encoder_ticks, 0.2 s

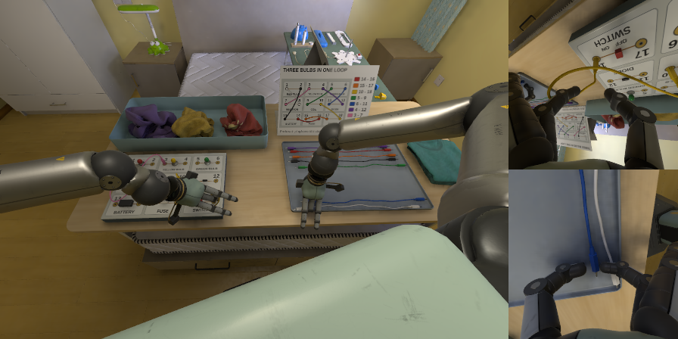R joints 87 62 -121 117 -61 -13 -16, 381 -318 9, -4 2 -100, -92 38 4, 18, tips 0 -19 129, 23 103 129, 0 17 130, -23 102 129. L joints 88 38 -107 124 -46 -26 26, 470 20 122, 31 -42 -85, 76 65 -4, 36, tips 0 26 145, 23 -102 130, 0 -28 147, -23 -102 130. Torso joints 769. Base. Head -19 54. Camera 124 -24 685, 55 -19 -81, -32 -95 0
3042,2754,676,3382,1355,1896,1868,18,0,-19,129,23,103,129,0,17,130,-23,102,129,3047,2482,832,3457,1524,1753,2346,36,0,26,145,23,-102,130,0,-28,147,-23,-102,130,769,0,0,2048,1837,2664

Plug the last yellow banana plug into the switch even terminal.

3038,2751,675,3377,1361,1895,1864,18,0,-19,129,23,102,129,0,17,130,-23,102,129,3076,2489,851,3480,1489,1775,2383,38,0,27,145,23,-102,129,0,-30,147,-23,-103,129,771,0,0,2048,1839,2664
